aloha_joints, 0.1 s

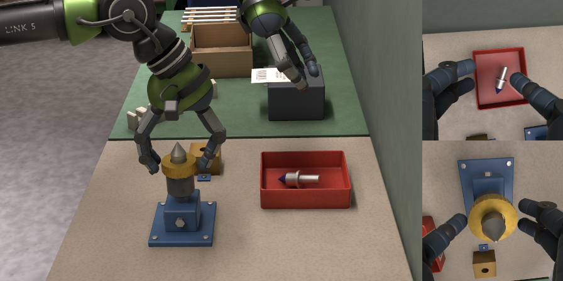R joints -34 21 72 -7 -58 -168, 555 84 113, -8 -3 -100, -91 -40 8, 55, tips 0 -37 145, 12 36 147, -12 35 146. L joints 14 16 84 46 -77 74, 678 283 184, 51 5 -86, 18 -98 5, 37, tips 0 28 145, 12 -26 147, -12 -27 147. Torso joints 810. Camera 998 -705 598, -39 80 -45, 91 42 -5
[0.250, 0.282, 1.463, 0.803, -1.341, 1.286, 0.30, 0.000, 0.028, 0.145, 0.012, -0.026, 0.147, -0.012, -0.027, 0.147, -0.586, 0.359, 1.261, -0.114, -1.013, -2.935, 0.44, 0.000, -0.037, 0.145, 0.012, 0.036, 0.147, -0.012, 0.035, 0.146, 0.810]

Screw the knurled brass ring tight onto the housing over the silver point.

[0.249, 0.281, 1.464, 0.803, -1.341, 1.287, 0.30, 0.000, 0.027, 0.146, 0.012, -0.027, 0.147, -0.012, -0.027, 0.147, -0.582, 0.357, 1.264, -0.091, -1.008, -2.974, 0.43, 0.000, -0.036, 0.145, 0.012, 0.035, 0.146, -0.012, 0.035, 0.146, 0.810]
